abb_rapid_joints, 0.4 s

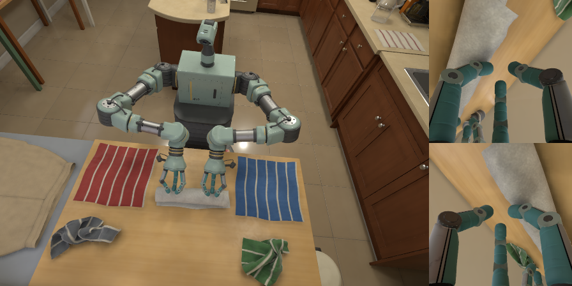R joints 101 27 -100 115 -159 98 124, 593 -80 941, 71 0 -70, -35 87 -35, 24, tips 0 -20 146, 18 10 147, -17 10 147. L joints 103 27 -102 116 -158 97 126, 587 84 941, 71 0 -70, 35 87 36, 24, tips 0 21 147, 17 -10 146, -17 -10 147. Torso joints 258. Base. Camera 977 58 1848, -58 1 -82, -8 99 7
T_ROB_R: MoveAbsJ [101.4,26.7,-99.6,114.9,-159.0,98.2,123.8], vmax, fine, tool0;
T_ROB_R: g_MoveTo 23.6;
T_ROB_R: Set_thumb [0.0,-19.8,146.4];
T_ROB_R: Set_index [17.6,10.2,146.6];
T_ROB_R: Set_middle [-16.5,9.6,146.7];
T_ROB_L: MoveAbsJ [103.3,27.0,-101.9,116.3,-158.0,97.3,126.2], vmax, fine, tool0;
T_ROB_L: g_MoveTo 24.1;
T_ROB_L: Set_thumb [0.0,20.6,147.1];
T_ROB_L: Set_index [17.4,-9.9,146.4];
T_ROB_L: Set_middle [-17.1,-9.7,146.7];
Set_torso [257.5];
Set_base [0.0,0.0,0.0];

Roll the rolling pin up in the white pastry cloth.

T_ROB_R: MoveAbsJ [102.6,26.0,-104.8,117.9,-162.7,97.3,130.1], vmax, fine, tool0;
T_ROB_R: g_MoveTo 23.8;
T_ROB_R: Set_thumb [0.0,-19.7,146.3];
T_ROB_R: Set_index [17.3,10.1,146.4];
T_ROB_R: Set_middle [-16.9,9.8,146.9];
T_ROB_L: MoveAbsJ [103.4,26.5,-106.0,119.6,-163.0,97.3,131.9], vmax, fine, tool0;
T_ROB_L: g_MoveTo 24.4;
T_ROB_L: Set_thumb [0.0,20.4,147.1];
T_ROB_L: Set_index [18.0,-10.3,147.1];
T_ROB_L: Set_middle [-17.4,-9.7,146.9];
